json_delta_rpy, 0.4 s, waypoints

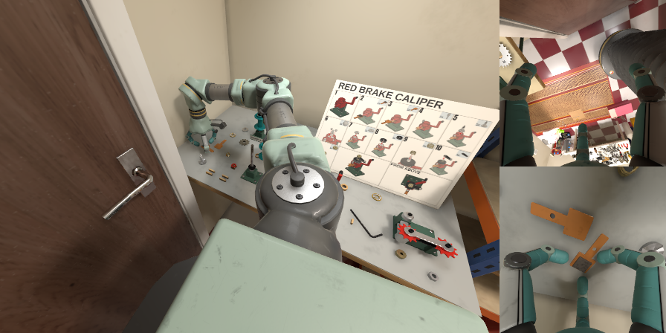R 453 -569 0, 1 0 -100, 31 95 0, 46, tips 0 -31 133, 27 15 132, -27 15 133. L 327 359 243, 0 0 -100, 0 -100 0, 142, tips 0 82 147, 71 -41 147, -71 -41 147. Base. Head -68 46. Camera 53 -75 505, 26 -65 -72, -93 -37 0

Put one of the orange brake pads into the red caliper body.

{"right": {"position": {"x": -0.2, "y": -0.4, "z": -2.5}, "rotation": {"roll": -0.1, "pitch": 0.2, "yaw": 0.1}, "grip": 0.23, "thumb": {"thumb_x": 0.0, "thumb_y": 8.0, "thumb_z": -0.2}, "index": {"index_x": -6.4, "index_y": -3.3, "index_z": -0.2}, "middle": {"middle_x": 7.0, "middle_y": -4.2, "middle_z": -0.2}}, "left": {"position": {"x": 0.2, "y": -0.3, "z": 0.1}}, "base": {"forward": 0.1, "left": 0.0, "turn_left": 0.0}, "head": {"pan": 0.1, "tilt": 0.0}}
